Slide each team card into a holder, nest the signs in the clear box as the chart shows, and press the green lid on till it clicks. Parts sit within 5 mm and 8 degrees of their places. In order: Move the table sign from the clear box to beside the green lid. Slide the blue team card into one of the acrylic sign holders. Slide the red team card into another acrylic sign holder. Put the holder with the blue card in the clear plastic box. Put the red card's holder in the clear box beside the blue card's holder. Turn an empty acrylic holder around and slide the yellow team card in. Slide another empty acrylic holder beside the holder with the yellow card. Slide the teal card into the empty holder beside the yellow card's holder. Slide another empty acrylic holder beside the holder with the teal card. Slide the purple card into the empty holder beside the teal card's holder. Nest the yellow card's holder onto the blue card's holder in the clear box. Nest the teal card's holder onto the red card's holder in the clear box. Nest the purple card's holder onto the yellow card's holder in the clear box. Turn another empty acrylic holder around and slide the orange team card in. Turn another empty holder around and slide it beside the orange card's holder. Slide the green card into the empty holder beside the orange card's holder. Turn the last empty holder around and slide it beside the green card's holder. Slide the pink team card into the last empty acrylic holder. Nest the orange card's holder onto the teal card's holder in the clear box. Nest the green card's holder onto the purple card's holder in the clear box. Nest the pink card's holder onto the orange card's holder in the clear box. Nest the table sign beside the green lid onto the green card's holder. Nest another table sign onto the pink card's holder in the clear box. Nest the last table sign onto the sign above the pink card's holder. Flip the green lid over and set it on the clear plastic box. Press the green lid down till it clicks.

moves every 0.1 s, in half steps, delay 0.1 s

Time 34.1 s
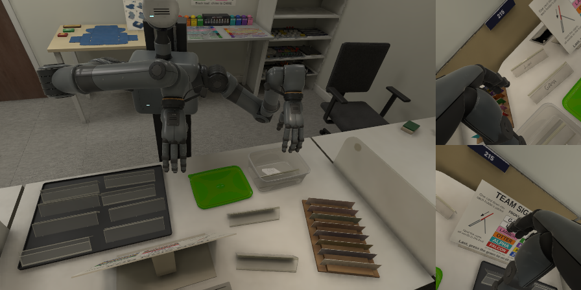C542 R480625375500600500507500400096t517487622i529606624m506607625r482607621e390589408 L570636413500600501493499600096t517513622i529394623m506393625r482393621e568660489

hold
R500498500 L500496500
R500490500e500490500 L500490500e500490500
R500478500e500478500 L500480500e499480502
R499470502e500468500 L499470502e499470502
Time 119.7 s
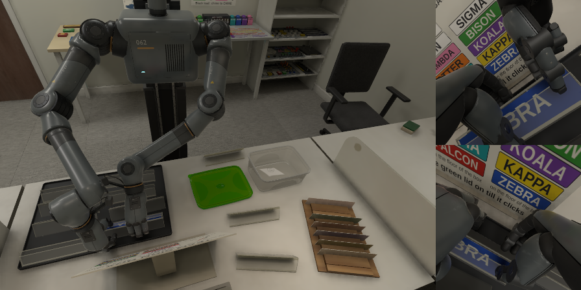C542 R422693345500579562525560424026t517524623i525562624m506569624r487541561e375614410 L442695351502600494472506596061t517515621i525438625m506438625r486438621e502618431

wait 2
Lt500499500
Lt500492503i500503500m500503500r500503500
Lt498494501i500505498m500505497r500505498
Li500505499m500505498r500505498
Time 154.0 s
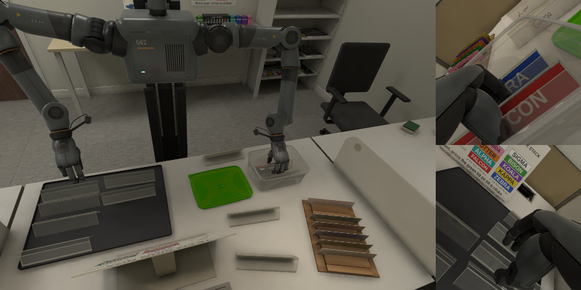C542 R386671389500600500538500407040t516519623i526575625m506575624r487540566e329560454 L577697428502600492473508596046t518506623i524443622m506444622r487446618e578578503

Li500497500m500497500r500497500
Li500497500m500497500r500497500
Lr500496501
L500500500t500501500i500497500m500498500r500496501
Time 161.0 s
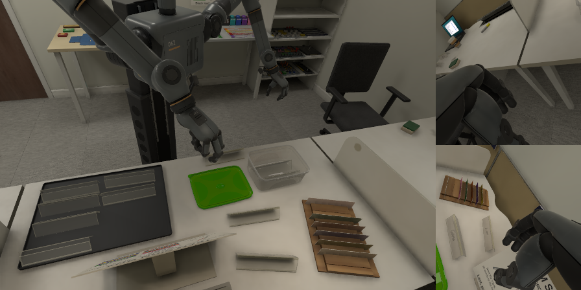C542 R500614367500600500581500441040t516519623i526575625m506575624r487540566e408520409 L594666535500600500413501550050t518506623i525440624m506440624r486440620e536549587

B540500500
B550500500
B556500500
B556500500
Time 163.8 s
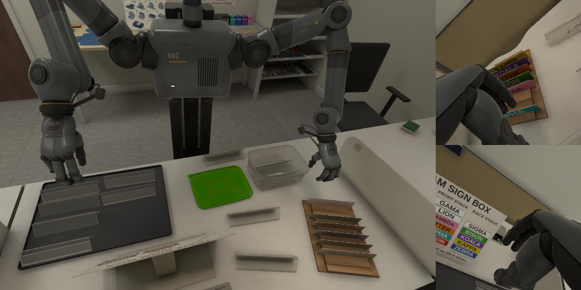C542 R417614348500600500511500401040t516519623i526575625m506575624r487540566e386520446 L605666391500600500478500598050t518506623i525440624m506440624r486440620e604549470

L501500503 B500500465
R503500499 B500500475
L502500501 B500500485
R502500499 L502500501
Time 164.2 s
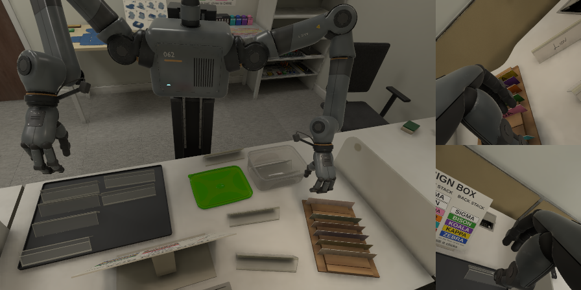C542 R407614354500600500503500400040t516519623i526575625m506575624r487540566e384520453 L597666381500600500487500599050t518506623i525440624m506440624r486440620e603549460

hold
L502500501
hold
hold
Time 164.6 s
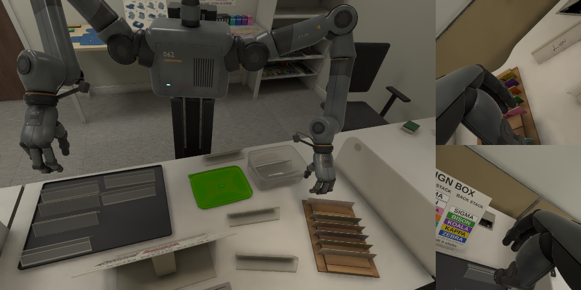C542 R407614354500600500503500400040t516519623i526575625m506575624r487540566e384520453 L598666381500600500487500599050t518506623i525440624m506440624r486440620e603549461

hold
R500498500 L500498500
R500486500e500486500 L500486500e500486500
R500472500e500472500 L500472500e500472500
R500464500e498462499 L500464500e500464500
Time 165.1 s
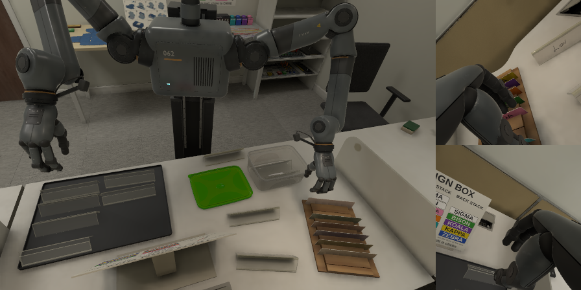C542 R407611353500600500503500400040t516519623i526575625m506575624r487540566e384517453 L598663381500600500487500599050t518506623i525440624m506440624r486440620e603546461

R499468502e498466499 L499468502e500468500
R500482500e498480499 L499482502
R500496500
hold
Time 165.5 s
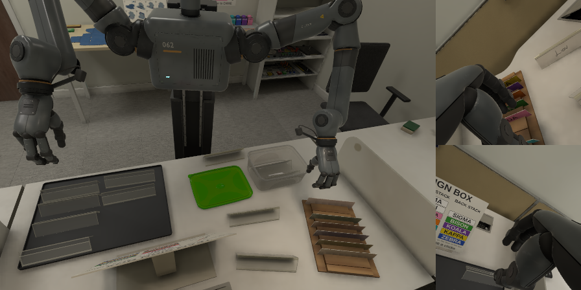C542 R407607354500600500503500400040t516519623i526575625m506575624r487540566e384513453 L598659382500600500487500599050t518506623i525440624m506440624r486440620e604542461

hold
R500498500
L500498500
R500500500
R499506502500498500500
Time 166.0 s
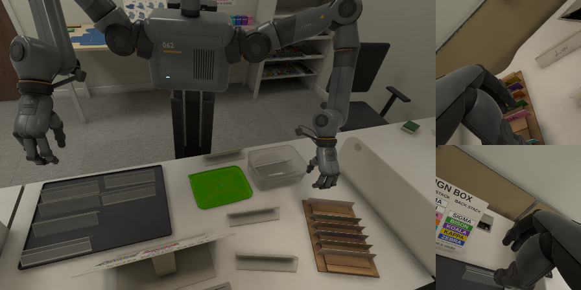C542 R407606354500600500503500400040t516519623i526575625m506575624r487540566e384513453 L598659382500600500487500599050t518506623i525440624m506440624r486440620e603542461

R501516502502496501500e485510494
R503526505504494499500e476520489
R504534507504490499500e468526487
R505544512506488500500e462534486
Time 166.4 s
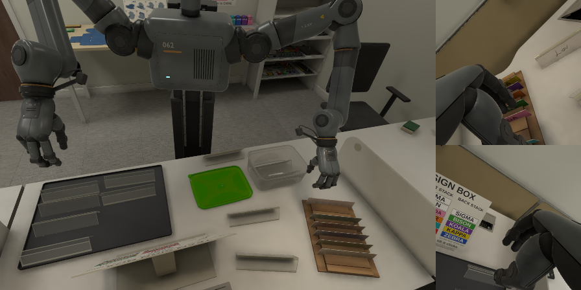C542 R408610354500600502507502400040t516519623i526575625m506575624r487540566e379516451 L598659382500600500487500599050t518506623i525440624m506440624r486440620e603542461

R507552514507486498500e457544484
R508558517507484498500e452552485
R509564519505484497500e448562486
R513568522505484497500e447572488
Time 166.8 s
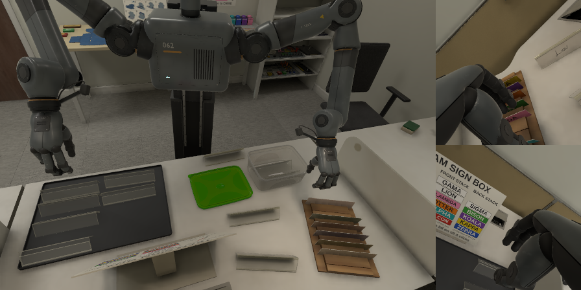C542 R409622358501600507518507402040t516519623i526575625m506575624r487540566e369528448 L598659382500600500487500599050t518506623i525440624m506440624r486440620e603542461

R516574525505484497500e446582494
R518574527501482496500e450592501
R519574530500484494500
R520572532500486494500
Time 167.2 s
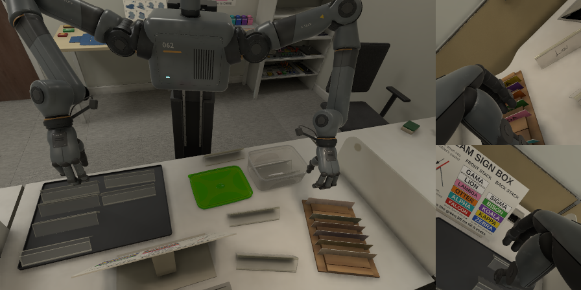C542 R413638364503600509530508405040t516519623i526575625m506575624r487540566e358547448 L598659381500600500487500599050t518506623i525440624m506440624r486440620e603542461

R521572537499488496500e468612527
R521570537497490497500e476616537
R521564537495492497500e488612544
R521560537495494497500e500614554
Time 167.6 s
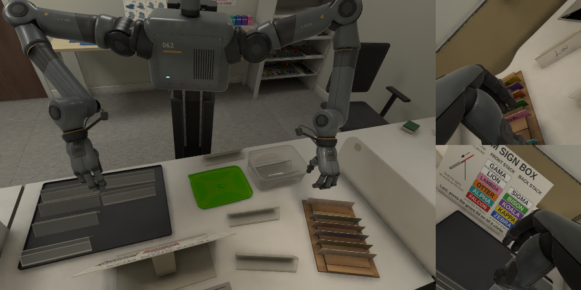C542 R417654371505600508538506408040t516519623i526575625m506575624r487540566e353571455 L598659382500600500487500599050t518506623i525440624m506440624r486440620e604542461

R521556537495498497500e511610559
R519550536494500498500e518596565
R516546535494502500500e528588567
R514540535495504503500e535580569
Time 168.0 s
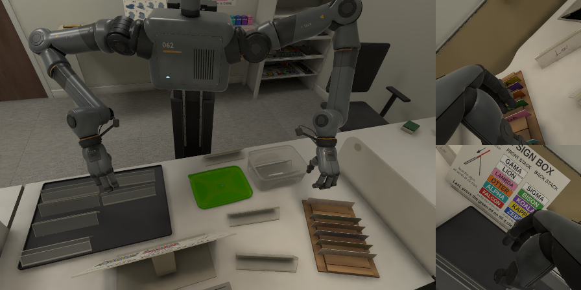C542 R422665379507600504540501408040t516519623i526575625m506575624r487540566e357593469 L598659382500600500487500599050t518506623i525440624m506440624r486440620e603542461

R512536534495506503500e542570567
R509532529495508503500e545560564
R505528526497508503500e548554560
R504522524498508506500e546544552
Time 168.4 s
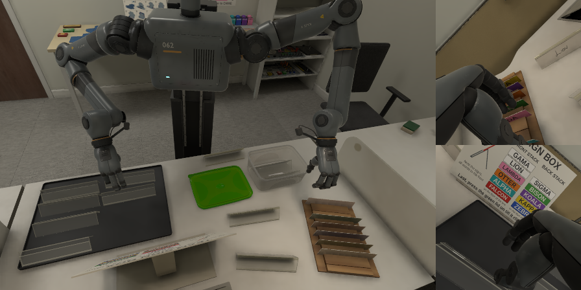C542 R424673386505600501535499407040t516519623i526575625m506575624r487540566e367606483 L598659382500600500487500599050t518506623i525440624m506440624r486440620e603542461

R500518523498508506500e544534545
R501516521499508504500e539526539
R500512516501506504500e534520530
R499508510501504502500e527516522
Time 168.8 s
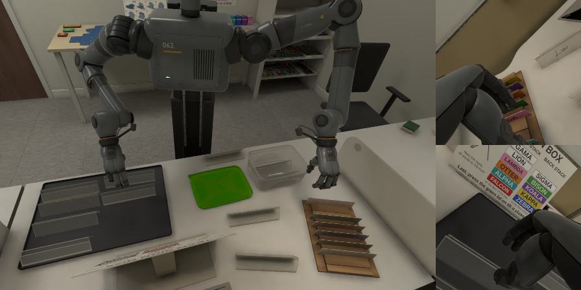C542 R424677391501600500530499405040t516519623i526575625m506575624r487540566e375612492 L598659382500600500487500599050t518506623i525440624m506440624r486440620e603542461

R500506508
R499504504499502502500
hold
hold
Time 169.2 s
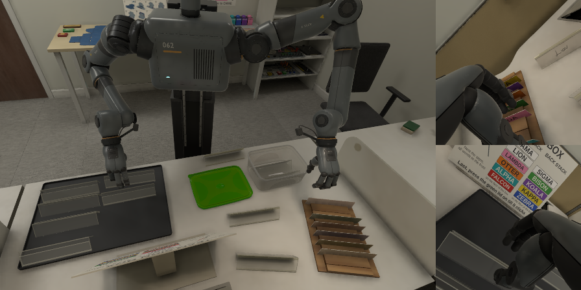C542 R424678392500600500528500404040t516519623i526575625m506575624r487540566e378614494 L598659382500600500487500599050t518506623i525440624m506440624r486440620e603542461

Rt500499500i500502500m500501500 Lt499497500i500497500m500497500r500497500
Rt500498500m500502500 Lt499491500
Lt499486500
Lt500486500
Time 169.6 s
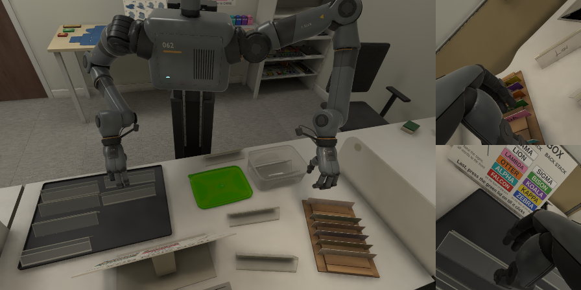C542 R424678392500600500528500404043t516517623i526576625m506576624r487540566e378614494 L598659382500600500487500599046t517500623i525437624m506437624r486437621e603542461

Lt500485500
Lt500484500
Lt500485500
Lt500486500
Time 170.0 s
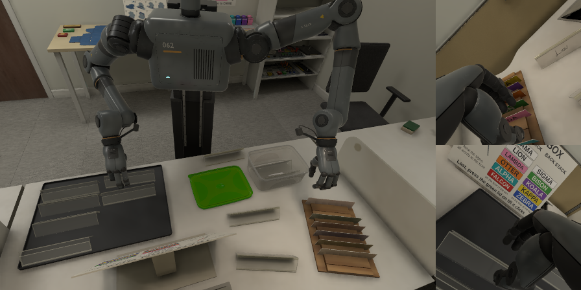C542 R424678392500600500528500404044t516517623i526577625m506577624r487540566e378614494 L598659382500600500487500599027t517481623i525437624m506437624r486437621e603542461

Lt500498500i500502500m500501500
Lt500501500i500499500m500500501
Lt500497500i500499500
Li500501500m500500499
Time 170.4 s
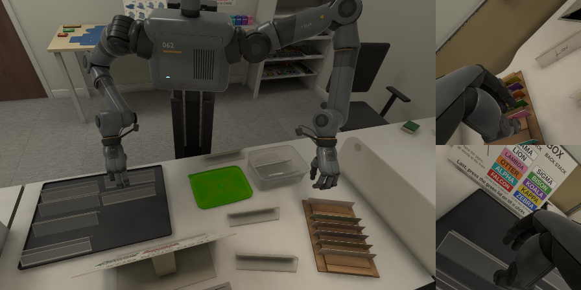C542 R424678392500600500528500404044t516517623i526577625m506577624r487540566e378614494 L598659382500600500487500599021t517475623i525437624m506437625r486437621e603542461

Lt500499500i500499500m500500499
Lt501500500i500499500
Lt500496499i500502499m500501500
L509508482500502500500t501491498i500505499m500503500
L524518457500506500500t501489497i500506498m500503499
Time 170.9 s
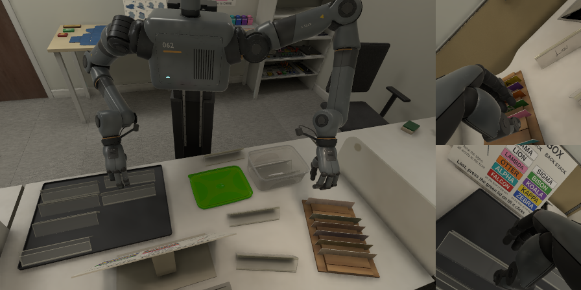C542 R424678392500600500528500404044t516517623i526577625m506577624r487540566e378614494 L598659381500600500487500599015t517469623i525438624m506438624r486437621e604543460

L529522444500508500500t500503501i500497501m500499501
L529520444498506499500t499505502i500496502
L528520448498506499500t499506502m500498501
R499500502 L532522440500506500500e512548470
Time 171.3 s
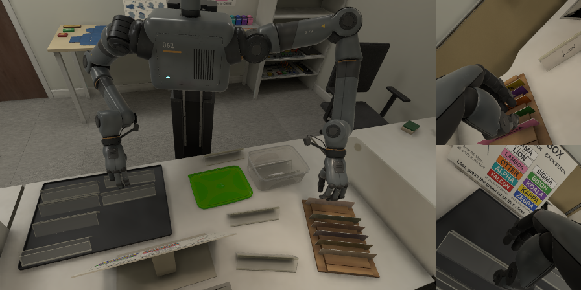C542 R424678392500600500528500404044t516517623i526577625m506577624r487540566e378614494 L604663370499600499492501600014t517468623i525437625m506438625r486437621e608555458

L537526431501506498500e509548459
L542532420501508498500e503544443
L542536420500510500500e496542431
L546536421500510500500e486536420
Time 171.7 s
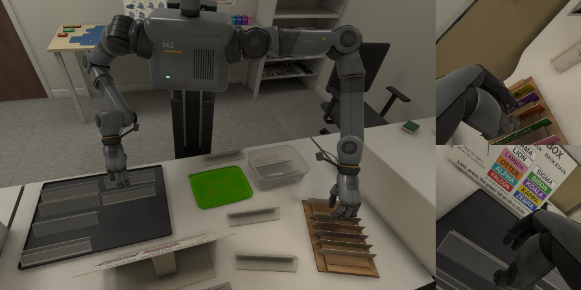C542 R424678392500600500528500404044t516517623i526577625m506577624r487540566e378614494 L612670356499600500498500600015t517469623i525437625m506437625r486437621e609565445

Re502502501 L546534421499510498500e474516396
L543532424499508498500
L541536432499506496500
L528528449499506496500
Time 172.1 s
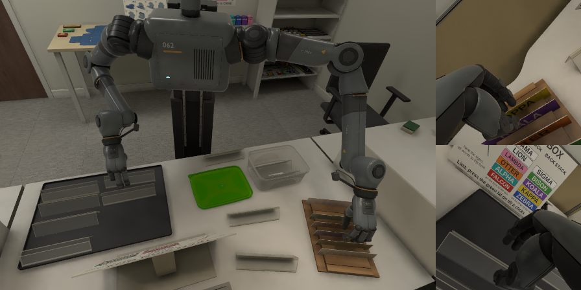C542 R424678392500600500528500404044t516517623i526577625m506577624r487540566e378614494 L621677339499600500506500600016t517469623i525437625m506437625r486437621e602571424

L513520483
hold
L501498504498498499500
hold
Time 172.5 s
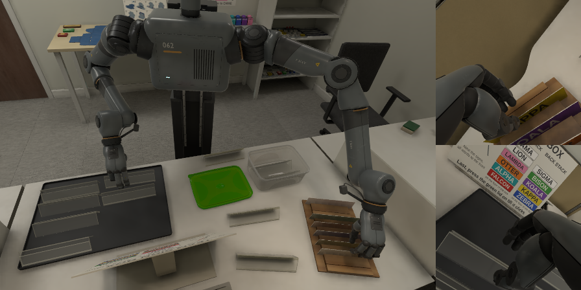C542 R424678392500600500528500404044t516517623i526577625m506577624r487540566e378614494 L623680335500600500508500600016t517469623i525437625m506437625r486437621e600574421

hold
hold
hold
L501502502
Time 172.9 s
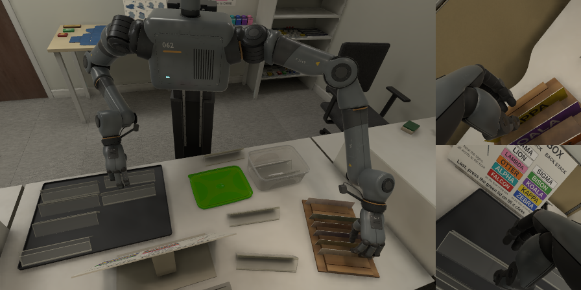C542 R424678392500600500528500404044t516517623i526577625m506577624r487540566e378614494 L623680335500600500507500600016t517469623i525437625m506437625r486437621e600574421

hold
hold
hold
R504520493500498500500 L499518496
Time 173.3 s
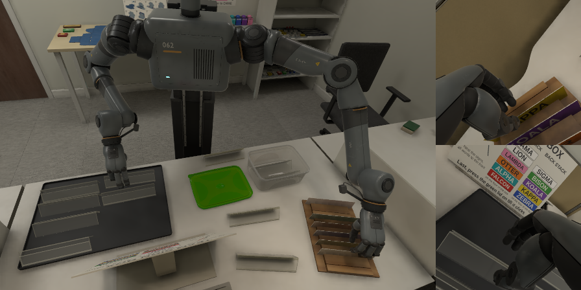C542 R424678392500600500528500404044t516517623i526577625m506577624r487540566e378614494 L624681335500600500507500600016t517469623i525437625m506437625r486437621e600575421

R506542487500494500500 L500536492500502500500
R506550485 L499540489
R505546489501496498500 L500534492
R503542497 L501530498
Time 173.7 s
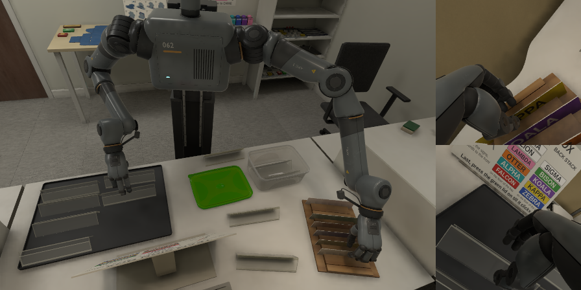C542 R425688389500600500532500405044t516517623i526577625m506577624r487540566e379618490 L623688334500600500508500600016t517469623i525437625m506437625r486437621e597582418

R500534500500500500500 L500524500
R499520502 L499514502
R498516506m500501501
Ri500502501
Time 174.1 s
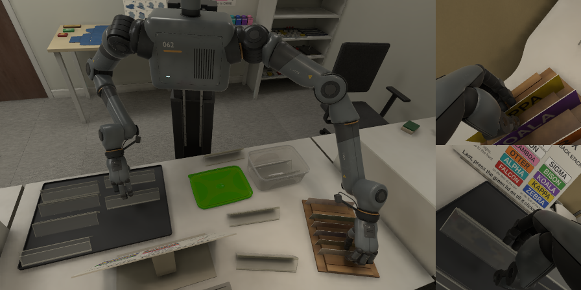C542 R426690389501600498532498405043t516517623i526575624m506576624r487540566e381619490 L623692334500600500508500600016t517469623i525437625m506437625r486437621e596586417

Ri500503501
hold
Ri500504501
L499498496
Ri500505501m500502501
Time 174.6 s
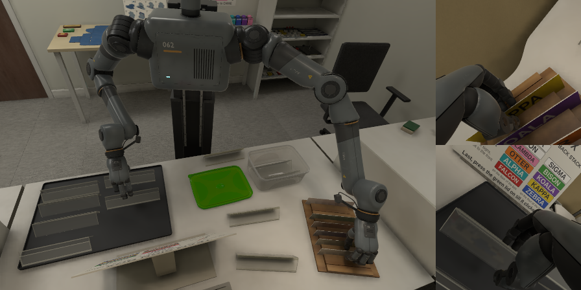C542 R426690389501600498532498405042t516517623i526575624m506576624r487540566e381619490 L624691334500600500508500600016t517469623i525437625m506437625r486437621e596586417

hold
hold
R507510496i500506501
R518506486
R525510482m500502501
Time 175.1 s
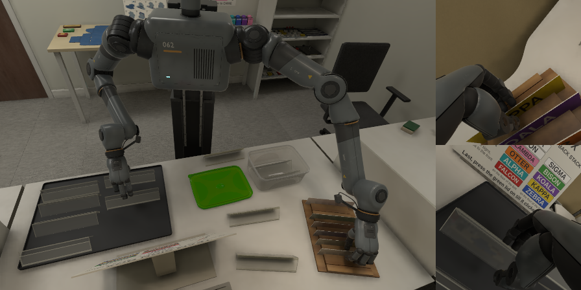C542 R427690388501600498532498405043t516517623i526575624m506577625r487540566e382621489 L623691334500600500508500600016t517469623i525437625m506437625r486437621e596586417

R523516483i501506501
R514516493 L501500498
Ri501507501
hold
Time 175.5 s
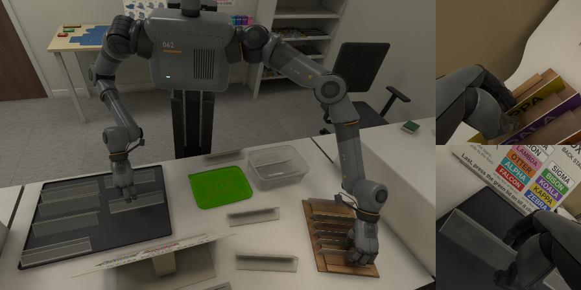C542 R430690385500600498531498405043t516517623i526576624m506577625r487540566e383624486 L624691334500600500508500600016t517469623i525437625m506437625r486437621e596586417

Ri501507501
R499514502
R499500502i501508501
R499482502
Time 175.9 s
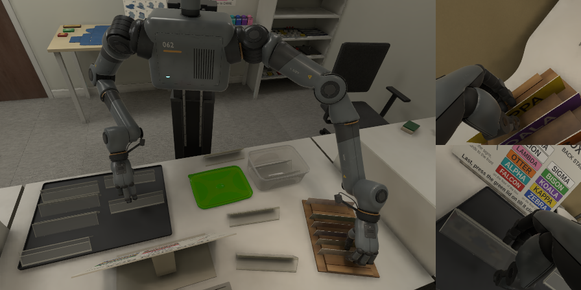C542 R430690386501600499531499405045t516517623i526578625m506578625r487540566e383624486 L623691334500600500508500600016t517469623i525437625m506437625r486437621e596586417

R500466500i500505501
R500460500i500496499m500499499
R499474502i499494499
Rm500499499
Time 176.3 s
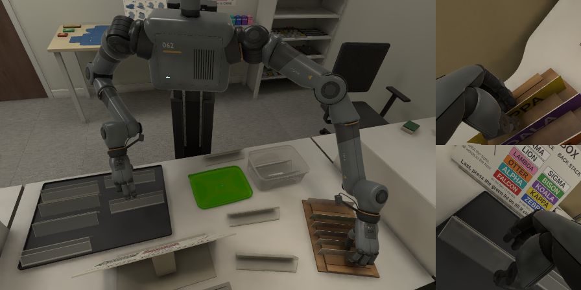C542 R430683385500600500532500405045t516517623i526579625m506578625r487540566e381622486 L624691333500600500508500600016t517469623i525437625m506437625r486437621e596586417

Ri500498500 L498500499
hold
hold
hold
R515508490500498500500
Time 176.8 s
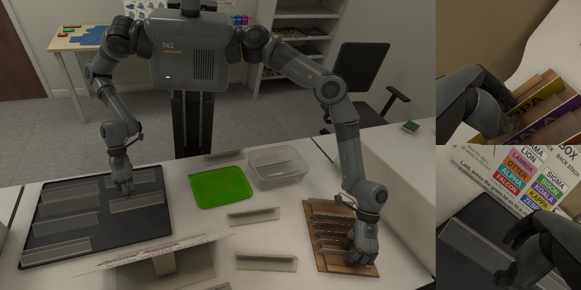C542 R430683385500600500532500405044t516516623i526577625m506577624r487540566e381622486 L623691333500600500508500600016t517469623i525437625m506437625r486437621e596586417

R528518481
R526524480 L500502500
R516528486
R507530496
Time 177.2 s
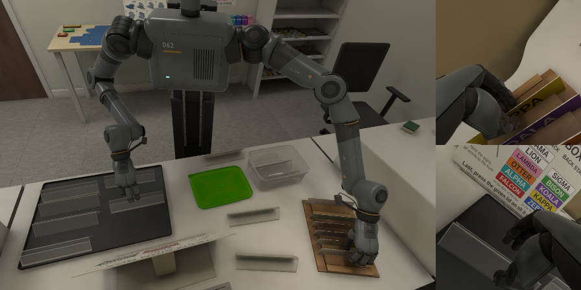C542 R435687382500600501532501405044t516516623i526577625m506577624r487540566e384627482 L623691333500600500508500600016t517469623i525437625m506437625r486437621e596586417

R502528501
R499518502
R500506500 L500500500
hold
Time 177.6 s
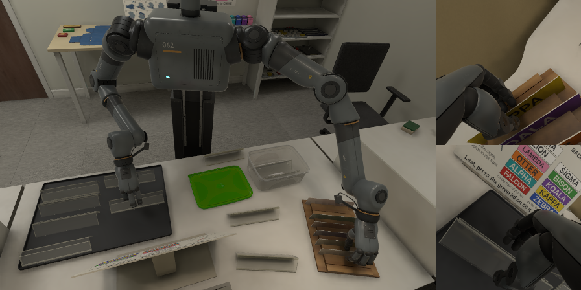C542 R435692382500600500532500405044t516516623i526577625m506577624r487540566e386628481 L623691333500600500508500600016t517469623i525437625m506437625r486437621e596586417

hold
Rt501502500i500497500m500498500 Lt500497500i500505500m500503500r500502500
Rt501505500i500495500m500496500 Lt500495500i499507500m500505500r500504500
Ri500495500m500496500 Li499507499m500506500
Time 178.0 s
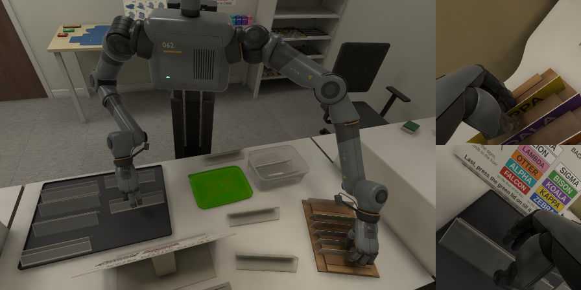C542 R435692382500600500532500405040t517518623i526574625m506575624r487540566e386628482 L623691333500600500508500600010t517467624i525441625m506440625r486439621e596586417

Rt500504500i500495500m500496500 Lt500496500i499508499m500506500r500504500
Rt500503500i500495500m500496500 Lt500496500m500506500r500504500
Rt500503500i500495500m500496500 Lt500496500m500505500r500504500
Rt500504500i500495500m500496500 Li500501500r500504500
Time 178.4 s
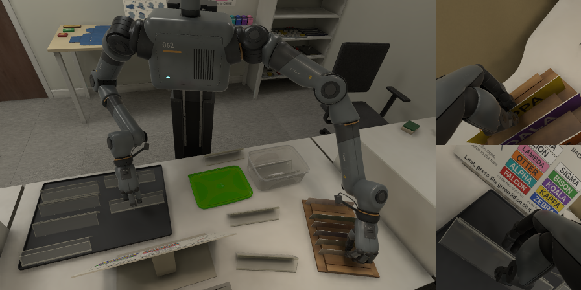C542 R435692382500600500532500405030t517523623i525568625m506570624r487540566e386628482 L623691333500600500508500600000t517463624i524448625m506447625r487444621e596586417

Rt500504500i499495500m500496500 Lt500496499i500503499m500501499r501508500
Rt500504500i499494500m500496500 Lt501492497i500506498m500502498r501508500
Rt500504500i499494500m500496500 Lt501489496i499507497m500503498
Rt500504500i499494500m500496500 Lr500502499
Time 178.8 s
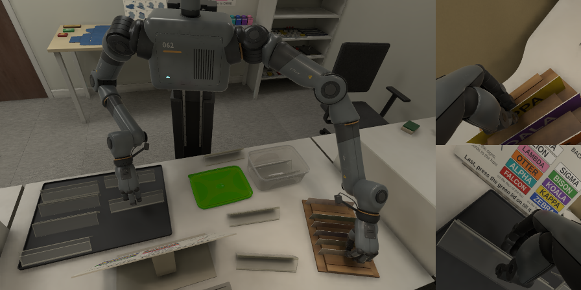C542 R435692382500600500532500405020t517527623i525562625m506565624r487540566e386628482 L623691333500600500508500600000t517462623i524449624m506448624r487450622e596586417

Rt500504500i500499499m500496500 Lt502488496i499507498m500503499r500503499
Rt500499500m500496500
Ri500500499m500496500
Rt500502500m500501500
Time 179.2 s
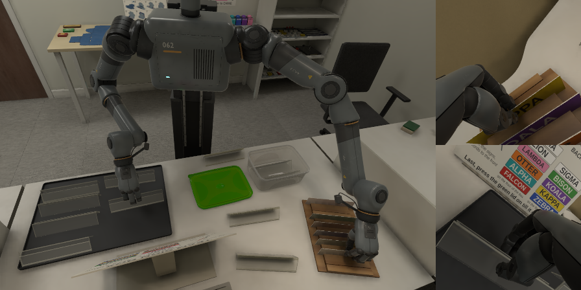C542 R435692382500600500532500405017t517527624i525561624m506561625r487540566e386628482 L623691333500600500508500600000t517462624i524449625m506449624r487450622e596586417

Rt500508499i500498500m500500499
R501502496t500510498i500497499m500499499r500501498 L500498500
R501502482500502500500t501508498i500496499m500497499r500500497 L500480500
R499502465500504500500m500496499r500500497 L500460500
